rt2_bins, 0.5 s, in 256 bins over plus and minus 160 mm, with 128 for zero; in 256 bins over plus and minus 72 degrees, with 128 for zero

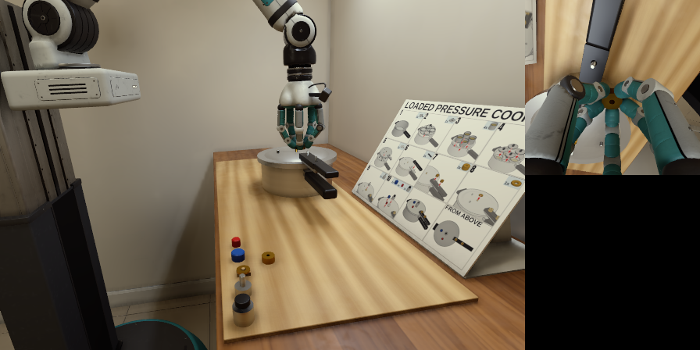R 594 -112 179, 0 0 -100, -80 61 0, 19, tips 0 -19 146, 17 -6 147, 10 14 147, -10 13 147, -17 -6 147. Base. Camera 375 -828 328, 16 94 -30, 98 -18 -4

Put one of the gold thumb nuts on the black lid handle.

0 152 160 139 128 128 153 248 128 128 128 128 128 128 128 128 128 128 128 128 128 128 128 128 128 128
